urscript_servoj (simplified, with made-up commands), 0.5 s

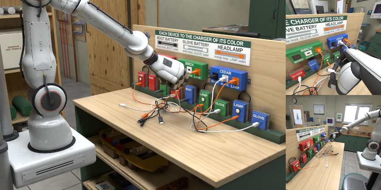R joints 7 -6 132 -23 10 72, 619 -29 167, 40 40 -82, 65 -76 -5, 0, tips 25 53 154, 26 81 156, 9 64 89, -14 61 79, -31 59 72. Torso joints 517. Base. Camera -312 -1111 570, 55 78 -30, 81 -58 -2
servoj([0.1155, -0.1093, 2.2967, -0.4059, 0.1782, 1.2612])
rq_move(255)
set_thumb([0.025, 0.053, 0.154])
set_index([0.026, 0.081, 0.156])
set_middle([0.009, 0.064, 0.089])
set_ring([-0.014, 0.061, 0.079])
set_little([-0.031, 0.059, 0.072])
set_torso([0.517])
set_base([0.000, 0.000, 0.0000])

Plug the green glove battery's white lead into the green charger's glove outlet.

servoj([0.0923, -0.0589, 2.1368, -0.1242, 0.5247, 1.1333])
set_thumb([0.028, 0.076, 0.141])
set_index([0.031, 0.059, 0.143])
set_ring([-0.015, 0.062, 0.079])
set_little([-0.030, 0.059, 0.072])
